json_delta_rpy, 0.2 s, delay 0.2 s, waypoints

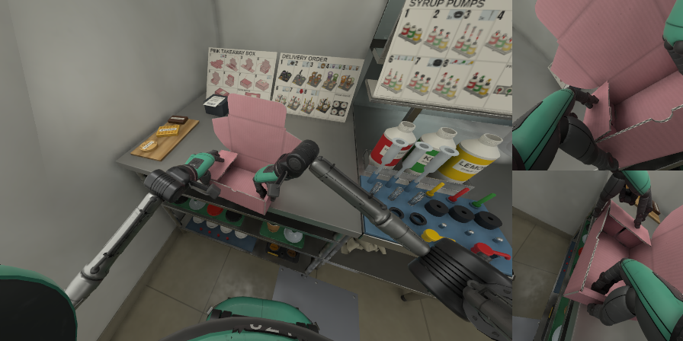R 435 20 43, -5 -13 -99, 46 87 -14, 6, tips 14 30 125, 23 50 124, 6 53 123, -10 43 52, -22 42 51. L 488 208 70, 38 -3 -92, -91 15 -38, 96, tips 15 9 124, 24 -103 125, 6 -103 125, -10 -40 66, -21 -39 59. Base. Head 7 42. Camera 114 16 508, 68 9 -73, 12 -99 -1

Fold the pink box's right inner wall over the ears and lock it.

{"right": {"position": {"x": -0.8, "y": -2.3, "z": -5.4}, "rotation": {"roll": 2.4, "pitch": 0.6, "yaw": -0.5}, "grip": 0.13, "thumb": {"thumb_x": 0.5, "thumb_y": -3.4, "thumb_z": -0.2}, "index": {"index_x": 0.1, "index_y": 2.7, "index_z": 0.3}, "middle": {"middle_x": 0.0, "middle_y": 4.0, "middle_z": -0.1}, "ring": {"ring_x": 0.1, "ring_y": 0.0, "ring_z": 0.6}, "little": {"little_x": 0.4, "little_y": 0.0, "little_z": 0.2}}, "left": {"position": {"x": -2.4, "y": 2.7, "z": -20.8}, "rotation": {"roll": 0.6, "pitch": 4.2, "yaw": 0.4}, "grip": 0.85, "thumb": {"thumb_x": 0.0, "thumb_y": 0.4, "thumb_z": 0.8}, "index": {"index_x": -2.3, "index_y": 21.1, "index_z": 3.2}, "middle": {"middle_x": -0.1, "middle_y": 17.2, "middle_z": 1.0}, "ring": {"ring_x": 0.0, "ring_y": 0.4, "ring_z": 0.2}, "little": {"little_x": 0.5, "little_y": -0.3, "little_z": -0.2}}, "base": {"forward": 0.2, "left": -0.3, "turn_left": 0.0}, "head": {"pan": 0.4, "tilt": -0.2}}
